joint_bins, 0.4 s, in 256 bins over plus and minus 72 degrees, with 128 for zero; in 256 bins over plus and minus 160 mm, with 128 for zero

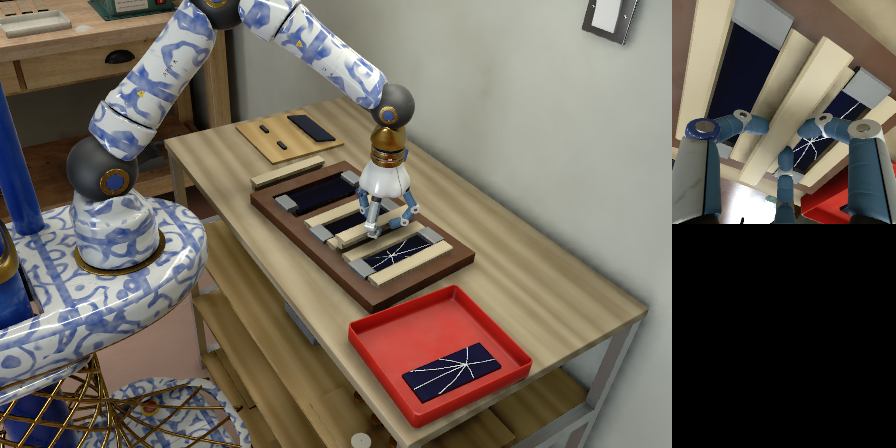R joints -2 38 -42 97 30 57 39, 485 -227 894, 0 1 -100, 1 -100 -1, 32, tips 0 -26 134, 19 13 132, -19 13 132. Torso joints 486. Base. Camera -147 -930 1592, 48 64 -59, 81 -58 3

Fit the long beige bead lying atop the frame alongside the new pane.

111 116 123 136 121 131 141 31 128 128 128 130 127 129 128 128 128 128 128 128 128
